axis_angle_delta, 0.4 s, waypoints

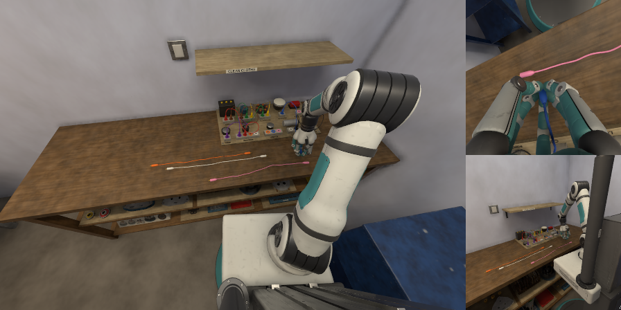R 494 -190 58, -22 -8 -97, 91 34 -23, 5, tips 0 -14 145, 11 -4 148, 5 7 145, -5 7 145, -10 -3 149. Base. Camera 15 184 723, 58 -2 -81, -3 -100 0

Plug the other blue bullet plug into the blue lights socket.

position: -0.6 -0.2 -2.5; rotation: -0.36 0.93 0.00 13.4; gripper: 0.3; thumb: 0.0 1.3 -0.8; index: -2.9 0.9 -2.1; middle: -1.3 -1.9 -1.6; ring: 1.2 -1.8 -1.5; little: 3.1 1.0 -2.3
base: 0.0 0.0 0.0
